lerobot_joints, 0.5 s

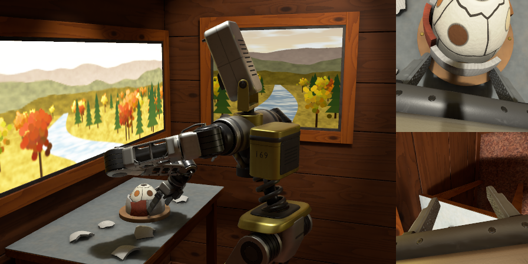R joints 38 68 -36 105 -122 67 -88, 521 -379 126, 57 1 -82, -73 -46 -51, 83. L joints 75 35 -110 135 -151 97 113, 357 128 46, 57 13 -81, 14 -99 -7, 104. Torso joints 355. Base. Camera -762 1296 631, 61 -77 -18, -79 -62 -1
{"right_j1.pos": 38.0, "right_j2.pos": 67.8, "right_j3.pos": -35.9, "right_j4.pos": 104.7, "right_j5.pos": -121.5, "right_j6.pos": 67.2, "right_j7.pos": -88.3, "right_grip.pos": 76, "left_j1.pos": 75.3, "left_j2.pos": 34.5, "left_j3.pos": -110.2, "left_j4.pos": 135.0, "left_j5.pos": -150.6, "left_j6.pos": 97.4, "left_j7.pos": 112.9, "left_grip.pos": 94, "t1.pos": 355.3, "forward.pos": 0.0, "left.pos": 0.0, "turn_left.pos": 0.0}

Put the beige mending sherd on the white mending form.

{"right_j1.pos": 38.0, "right_j2.pos": 67.8, "right_j3.pos": -35.9, "right_j4.pos": 104.7, "right_j5.pos": -121.5, "right_j6.pos": 67.2, "right_j7.pos": -88.3, "right_grip.pos": 76, "left_j1.pos": 75.6, "left_j2.pos": 35.0, "left_j3.pos": -109.9, "left_j4.pos": 134.0, "left_j5.pos": -150.4, "left_j6.pos": 96.2, "left_j7.pos": 112.0, "left_grip.pos": 100, "t1.pos": 355.4, "forward.pos": 0.0, "left.pos": 0.0, "turn_left.pos": 0.0}
